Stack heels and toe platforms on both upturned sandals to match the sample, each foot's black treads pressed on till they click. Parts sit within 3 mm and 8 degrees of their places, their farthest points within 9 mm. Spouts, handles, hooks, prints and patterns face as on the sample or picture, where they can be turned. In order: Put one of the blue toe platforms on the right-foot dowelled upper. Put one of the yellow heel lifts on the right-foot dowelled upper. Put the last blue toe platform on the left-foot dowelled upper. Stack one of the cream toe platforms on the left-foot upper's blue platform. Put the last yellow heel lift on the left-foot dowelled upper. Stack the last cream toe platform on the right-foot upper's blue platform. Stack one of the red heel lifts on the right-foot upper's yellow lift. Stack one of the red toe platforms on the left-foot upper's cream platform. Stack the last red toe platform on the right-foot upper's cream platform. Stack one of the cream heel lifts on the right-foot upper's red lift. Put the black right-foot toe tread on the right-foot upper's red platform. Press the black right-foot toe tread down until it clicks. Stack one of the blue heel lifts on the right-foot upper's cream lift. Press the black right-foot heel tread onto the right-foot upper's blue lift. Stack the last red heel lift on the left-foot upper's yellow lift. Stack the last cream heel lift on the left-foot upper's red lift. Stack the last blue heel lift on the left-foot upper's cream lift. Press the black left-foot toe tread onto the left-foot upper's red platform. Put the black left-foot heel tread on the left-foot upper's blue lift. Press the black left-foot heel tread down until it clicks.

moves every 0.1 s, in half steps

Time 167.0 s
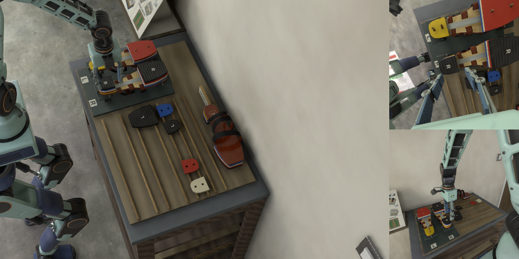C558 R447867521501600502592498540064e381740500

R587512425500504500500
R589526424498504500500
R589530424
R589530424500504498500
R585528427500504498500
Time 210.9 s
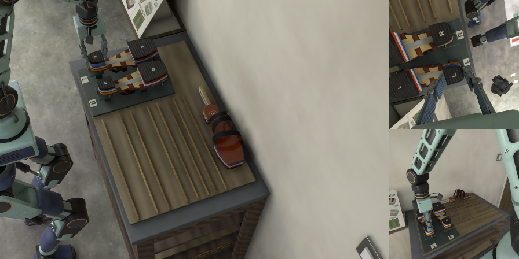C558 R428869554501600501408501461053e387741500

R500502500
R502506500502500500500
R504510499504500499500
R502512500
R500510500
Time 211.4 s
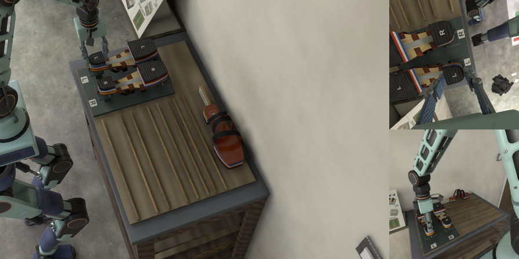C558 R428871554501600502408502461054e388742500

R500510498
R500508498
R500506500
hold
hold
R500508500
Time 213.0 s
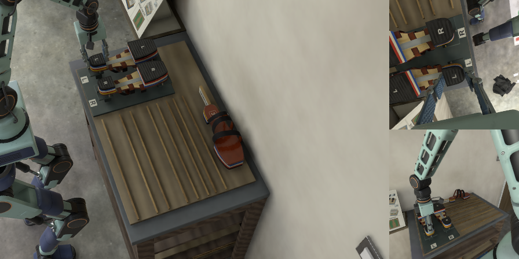C558 R428875554502600503408503461054e389743502

R498508500
R498502498
R498498500
R498494500
R500494500
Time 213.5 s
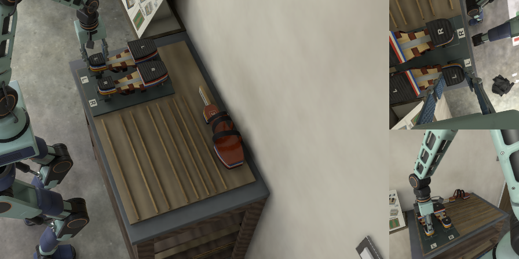C558 R428873554501600502408502461054e389743502

hold
R500498500
hold
hold
R500496500
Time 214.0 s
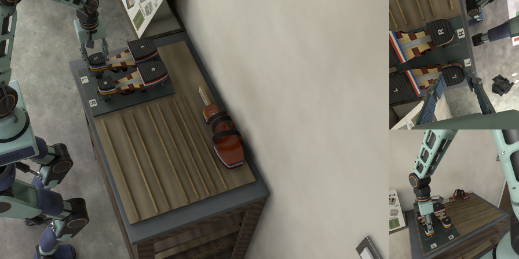C558 R428873554501600502408502461054e389742501

R500492500
hold
hold
hold
R500502500
R500504500500500500510
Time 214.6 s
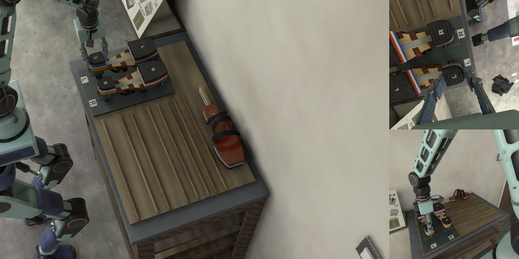C558 R428872554501600502408502461054e389742501

hold
hold
hold
R500498500
R500488500
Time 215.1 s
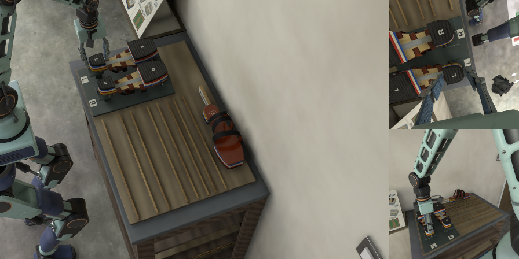C558 R428872553501600502408502461064e389742501

R500480500
R500484500
hold
hold
R500502500500500500460
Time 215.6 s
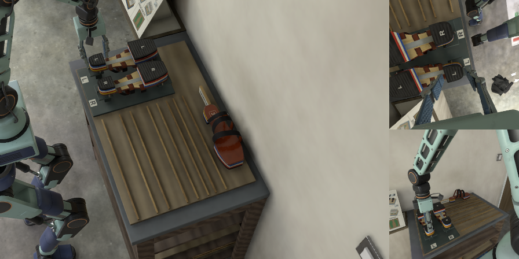C558 R428869554501600502408502461064e388741499

R500500500500500500460
R500500500500500500460
R500500500500500500461
hold
hold
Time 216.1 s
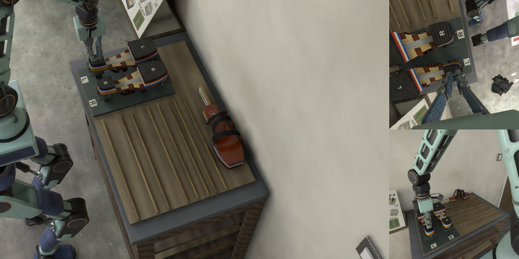C558 R428869553501600502408502461012e388741499

hold
R500506500
R500510500
R500516500
R500520500
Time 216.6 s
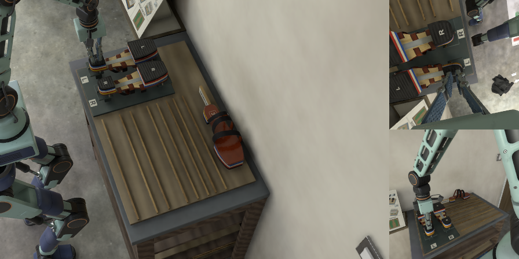C558 R428871554501600502408502461011e388742500

R500524500
R500532500
R500538500
R500542500
R500544500
hold
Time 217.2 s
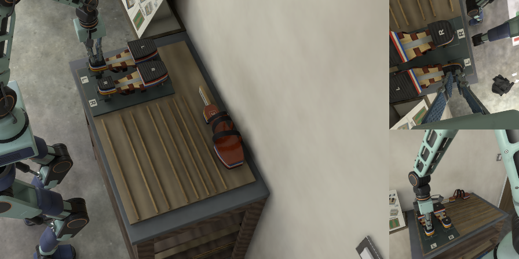C558 R428872554501600502408502461011e389742501

hold
R500514500
R500490500500500502540
R500486500502500500540
R500488498502500500540
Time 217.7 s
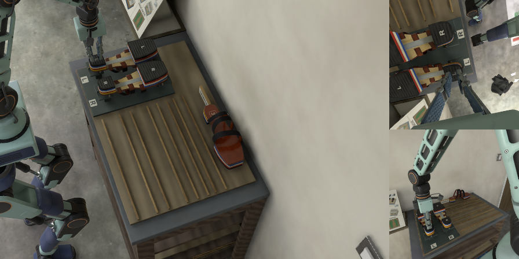C558 R428870553501600502408502461023e388742499

R500496500500500500540
R502500502500500500535
R500500500
hold
hold
R500502500
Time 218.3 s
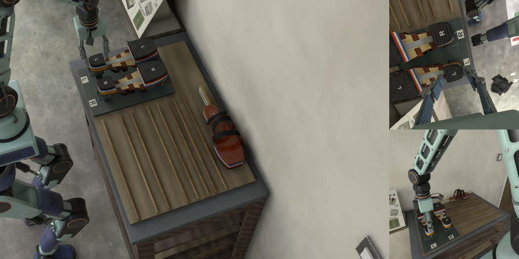C558 R428869553500600502408501461064e388741499

R500510500
R500518500
R500516500
R500510500
hold
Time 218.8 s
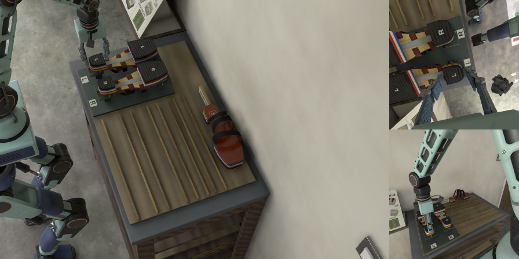C558 R428873553500600502408501461064e389742501

hold
R500500500500500500483
hold
hold
hold
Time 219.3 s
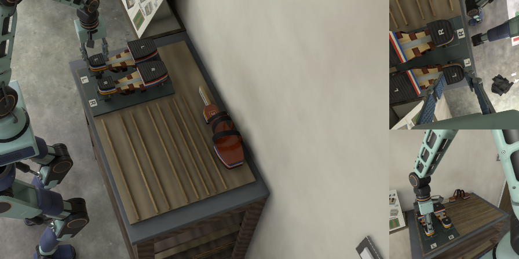C558 R428873553500600502408501461054e389742501

hold
hold
R500498500500500500490
hold
R500494500
R500492500
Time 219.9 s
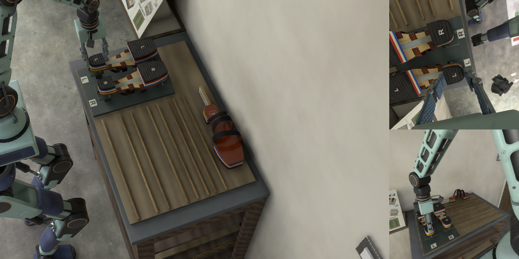C558 R428872553500600502408501461054e389742501

hold
hold
hold
R500502500
R500506500502500498510
hold
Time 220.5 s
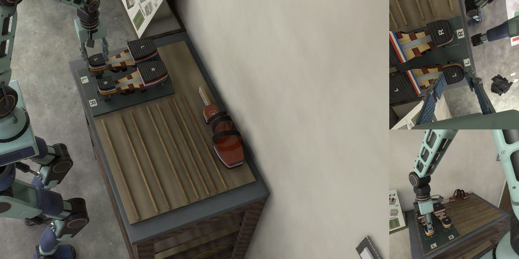C558 R428872554500600502408501461058e389742501

R500502500
hold
R500498500500500498511
R502486500
R504466499
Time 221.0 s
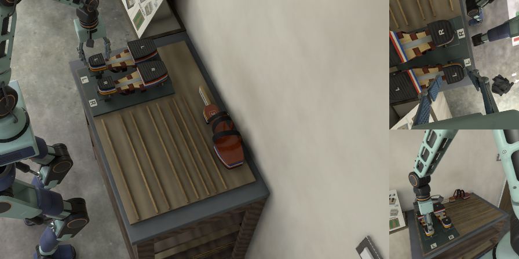C558 R428871554501600502408502461075e389742500

R512438498
R520416497
R528406495
R532410495
R526432496
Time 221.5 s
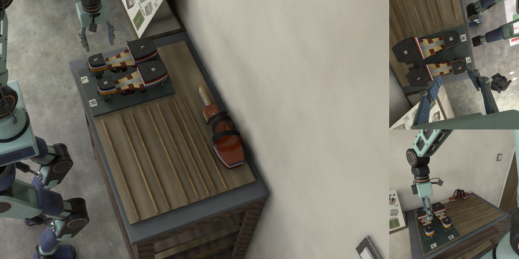C558 R434850552501600503408502461075e384738491

R516458497
R508482501
R502496500
hold
R500500500
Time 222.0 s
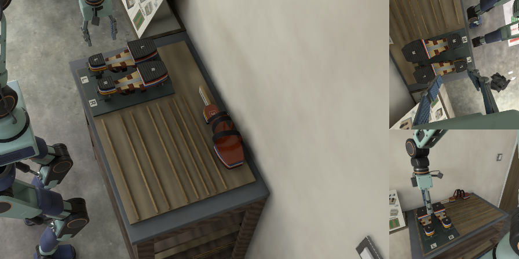C558 R436844552501600502408502461075e383737489

hold
hold
hold
hold
hold
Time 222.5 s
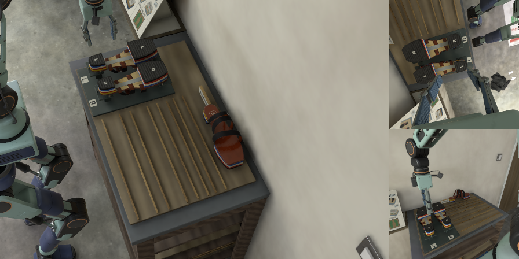C558 R436844552501600502408502461075e383737489

done
